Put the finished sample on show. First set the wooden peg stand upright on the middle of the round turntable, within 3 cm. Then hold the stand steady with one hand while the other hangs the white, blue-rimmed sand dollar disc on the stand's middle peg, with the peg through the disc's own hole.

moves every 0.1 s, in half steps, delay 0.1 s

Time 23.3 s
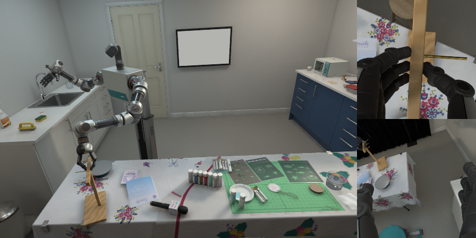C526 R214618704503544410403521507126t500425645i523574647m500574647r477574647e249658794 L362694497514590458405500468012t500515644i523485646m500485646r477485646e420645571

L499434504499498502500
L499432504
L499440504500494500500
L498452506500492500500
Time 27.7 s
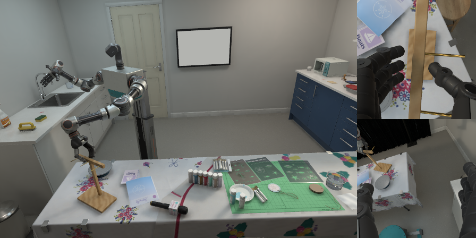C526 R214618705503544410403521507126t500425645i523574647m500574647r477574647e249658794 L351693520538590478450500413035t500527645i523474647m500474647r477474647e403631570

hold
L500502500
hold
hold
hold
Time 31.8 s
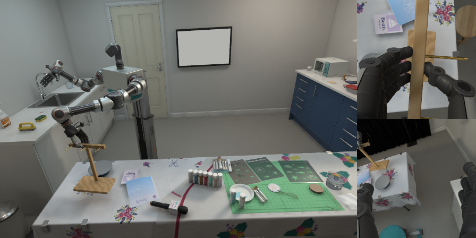C526 R214618704503544410403521507126t500425645i523574647m500574647r477574647e249657794 L346674530543590495488500401012t500517645i523487647m500487646r477487647e394619572

L480496542500466500500e479490506
Re500502500 L480494544500464500500e484492505
L478496548500464500500e486490506
L480498548500464500500e486488504
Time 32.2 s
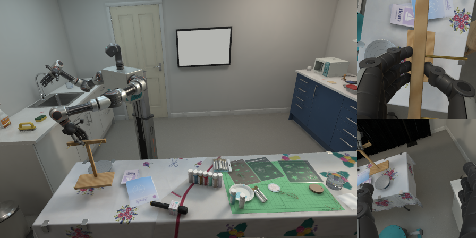C526 R214618704503544410403521507126t500425645i523574647m500574647r477574647e249658794 L341674539543590506514500401012t500517645i523487647m500487646r477487647e390618573

L480496548500464500500e491486503
L480494548500462500500e493486502
L480494548500462500500e496486501
L480498548500462500500e504500499
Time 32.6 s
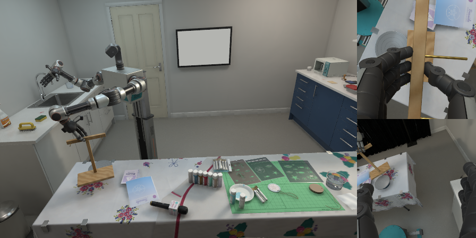C526 R213618704503544410403521507126t500425645i523574647m500574647r477574647e248658794 L336674550540590518541499409012t500517645i523487647m500487646r477487647e389615574

L483498547500462500500e509506497
L485498546500462500500e510506495
L484496543500464500500
L485496541502464501500
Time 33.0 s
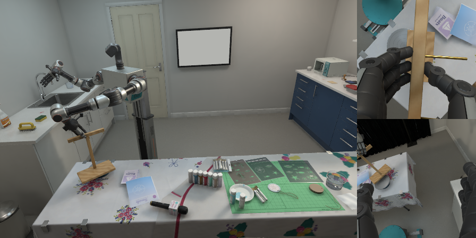C526 R214618704503544410403521507126t500425645i523574647m500574647r477574647e249658794 L332674560533590528565499424012t500517645i523487647m500487646r477487647e390615573

L488496538502466501500
L491496535501466498500t500477489i500513495
L491496533501468498500
L493498529500470500500
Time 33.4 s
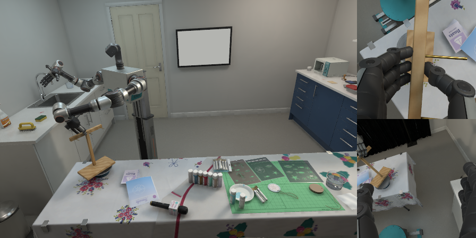C526 R214618704503544410403521507126t500425645i523574647m500574647r477574647e249658794 L330674568525590536582499443012t500517645i523487647m500487646r477487647e394617572

L494496525500470500500
L495496522500472500500
L496496518502476501500
L498498514502478501500
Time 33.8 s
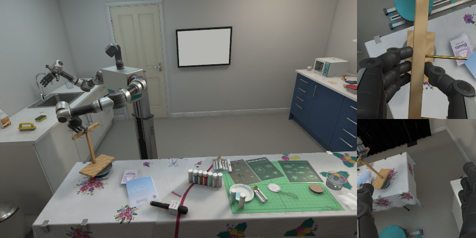C526 R214618704503544410403521507126t500425645i523574647m500574647r477574647e249658794 L328674573518590539592499460012t500517645i523487647m500487646r477487647e398618571

L499498510500480500500
L500496506500482500500
L501494504501486498500
L499496502501490498500
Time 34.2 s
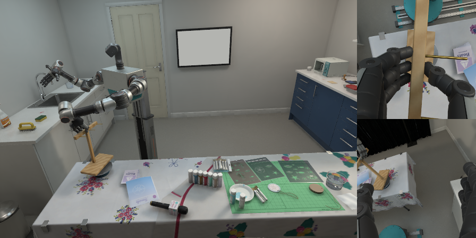C526 R214618704503544410403521507126t500425645i523574647m500574647r477574647e249658794 L328674576511590542597500475012t500517645i523487647m500487646r477487647e402619570

L499496502500492500500
L499496502502494501500
hold
hold
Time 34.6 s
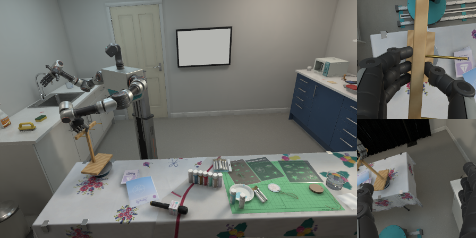C526 R214618704503544410403521507126t500425645i523574647m500574647r477574647e249658794 L327674576508590543598500482012t500517645i523487647m500487646r477487647e404620570

L503504499
L504510499
L508512502
L510510503
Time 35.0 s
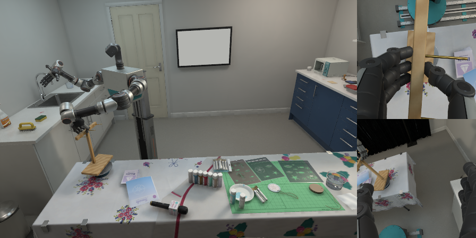C526 R214618704503544410403521507126t500425645i523574647m500574647r477574647e249658794 L328676576508590543598500481012t500517645i523487647m500487646r477487647e404620570

L510508503
L508506502
L506504502
L504504501
